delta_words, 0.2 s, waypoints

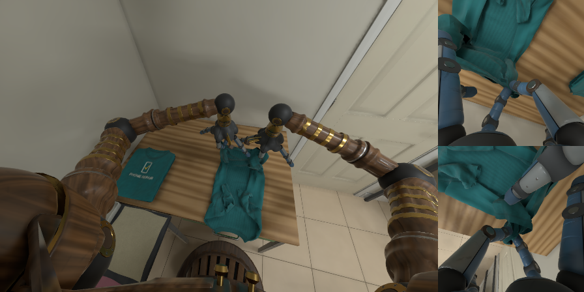R 229 613 470, 2 99 13, 52 -12 85, 3, tips 0 -9 178, 143 0 160, 0 14 180, -146 0 158. L 26 604 523, 2 99 13, -51 12 -85, 0, tips 0 9 178, 142 0 161, 0 -11 178, -146 0 158. Base. Head 11 49. Camera 1595, 0 76 65, 100 0 0

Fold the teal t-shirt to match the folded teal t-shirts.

R left 2 up 5 near 8 tipaway 0 close 3t500508495i504500496m500492496r500500500 L left 1 up 5 near 7 tipaway 0 close 1t500492496i504500497m500509495r500500500 B414500500
